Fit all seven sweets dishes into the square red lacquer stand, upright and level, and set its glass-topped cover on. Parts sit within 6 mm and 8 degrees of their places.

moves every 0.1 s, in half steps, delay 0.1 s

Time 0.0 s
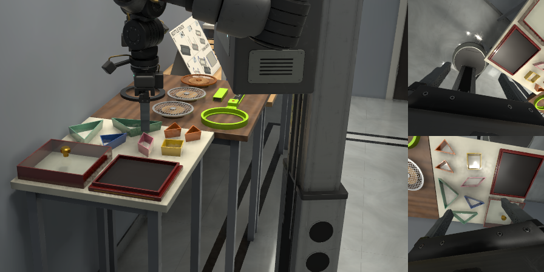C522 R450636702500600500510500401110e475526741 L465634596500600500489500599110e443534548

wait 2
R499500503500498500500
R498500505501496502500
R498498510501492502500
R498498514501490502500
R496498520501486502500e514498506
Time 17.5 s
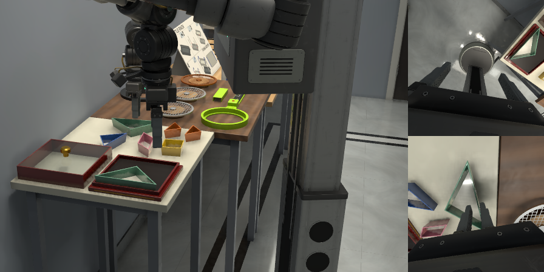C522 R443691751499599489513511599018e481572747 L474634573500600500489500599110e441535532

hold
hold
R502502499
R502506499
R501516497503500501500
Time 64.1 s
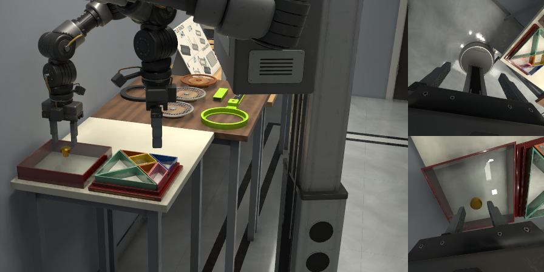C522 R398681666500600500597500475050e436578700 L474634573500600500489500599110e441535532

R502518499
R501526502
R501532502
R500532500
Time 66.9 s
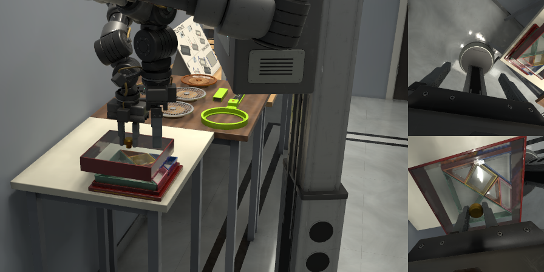C522 R450675651500600500597500475029e440582706 L474634573500600500489500599110e441534532

R510500497
hold
hold
hold
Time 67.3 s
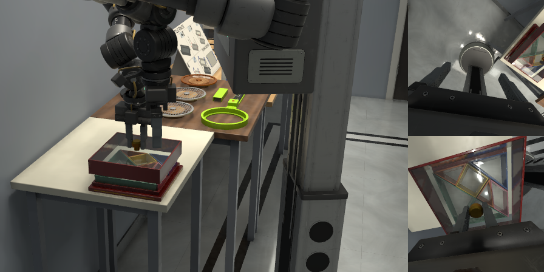C522 R454676650500600500597500475029e440584704 L474634573500600500489500599110e441535532

hold
R500500500
R500504500
R501508502
R503510501
R503510501
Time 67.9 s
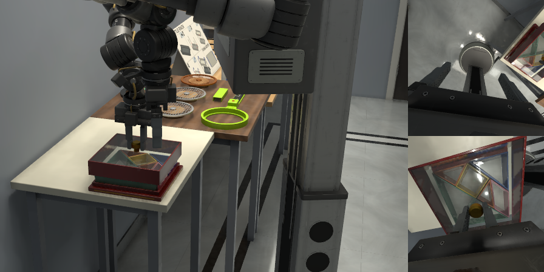C522 R454678650500600501597500475029e441585704 L474634573500600500489500599110e441535532

R502510499
R500510500
R500510500
R500508500
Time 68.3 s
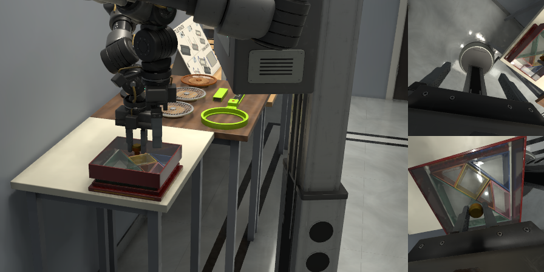C522 R454680650500600500597500475029e442587705 L474634573500600500489500599110e441535532

R500508500
R502510499
R502510499
R500510500
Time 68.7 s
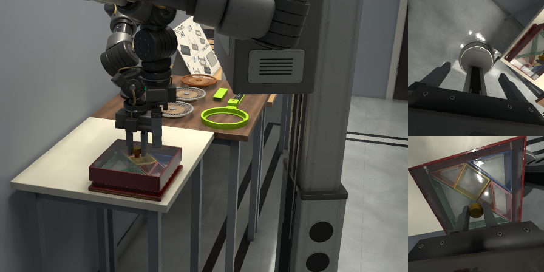C522 R454682650500600500597500475029e442588705 L474634573500600500489500599110e441535532

R500508500
R500508500
R500508500
R500510500
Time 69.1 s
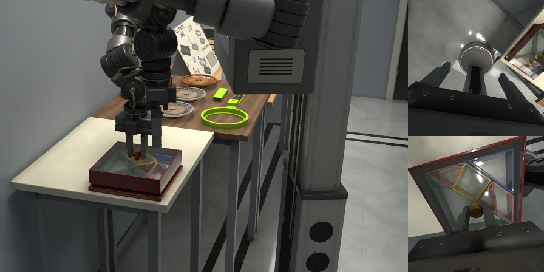C522 R454684650500600500597500475029e443590705 L474634573500600500489500599110e441535532

R502510499
R502508499
hold
hold
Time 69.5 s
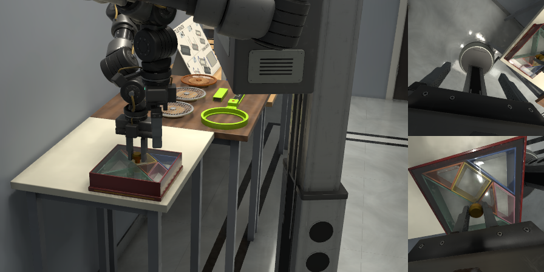C522 R454686650500600500597500475029e443591704 L474634573500600500489500599110e441535532

R500502500500500500521
hold
hold
R500500500
R500498500
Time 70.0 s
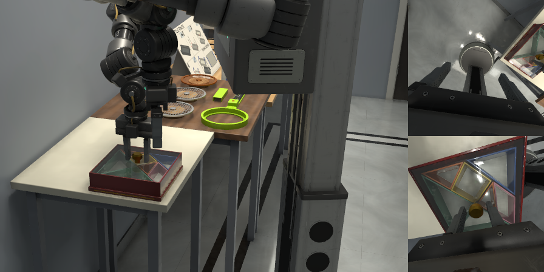C522 R454686650500600500597500475050e443591705 L474634573500600500489500599110e441535532

R500494500
R500486500
R500464500
R500442500
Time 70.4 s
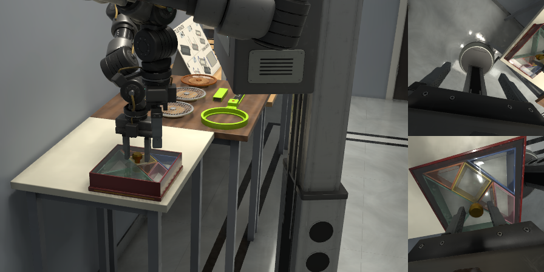C522 R454685650500600500597500475050e443590705 L474634573500600500489500599110e441535532

R501424502e475438503
R502414508500500500500e471416501
R505416520500500500500e482416513
R508424534e495418527
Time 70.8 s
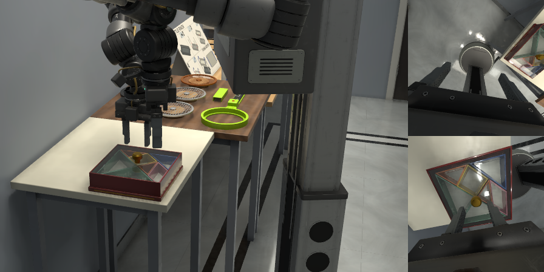C522 R454669651500600500597500475050e438575706 L474634573500600500489500599110e441535532

R512444547e509430540
R511464555e524454553
R512486552e532480556
R510496542
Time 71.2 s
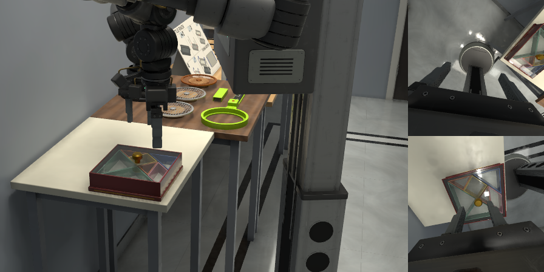C522 R456659659500600500597500475050e441565713 L474634572500600500489500599110e441535532

R506500526
R503500514
hold
hold
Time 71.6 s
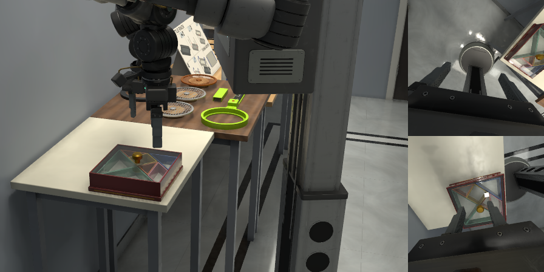C522 R458659666500600500597500475050e445564720 L474634573500600500489500599110e441535532

hold
hold
hold
hold
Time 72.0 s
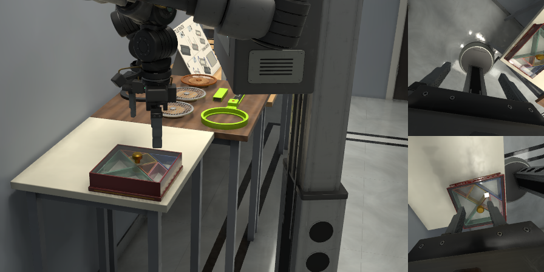C522 R458659666500600500597500475050e445564720 L474634573500600500489500599110e441535532

hold
hold
hold
hold
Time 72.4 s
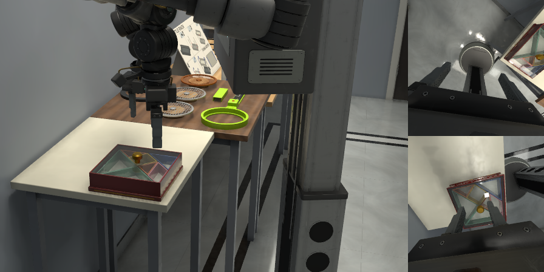C522 R458659666500600500597500475050e445564720 L474634573500600500489500599110e441535532

done
